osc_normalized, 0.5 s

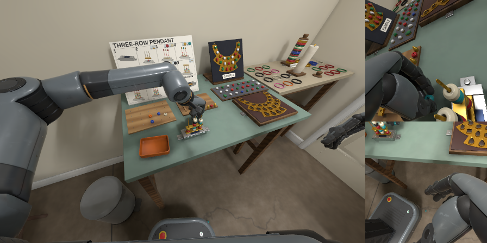R 265 -435 1015, -60 47 -65, 79 25 -56, 96, tips 17 -13 122, 29 106 123, 6 107 125, -18 107 121. L 529 -79 878, 0 0 -100, -72 69 0, 7, tips 17 -33 124, 24 -58 125, 6 -57 125, -13 -41 61. Base. Head -2 46. Camera 131 -3 1268, 69 -3 -72, -4 -100 0

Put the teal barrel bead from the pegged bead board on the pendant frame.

[0.000, 0.000, 0.000, 0.000, 0.000, 0.000, -1.00, 0.000, 0.000, 0.000, 0.000, 0.000, 0.000, 0.000, 0.000, 0.000, 0.000, 0.000, 0.000, -0.001, -0.001, 0.055, 0.000, 0.000, 0.000, 1.00, 0.000, 0.000, 0.000, 0.000, 0.000, 0.000, 0.000, 0.000, 0.000, 0.000, 0.000, 0.000, 0.000, 0.000, 0.000, 0.000, 0.000]
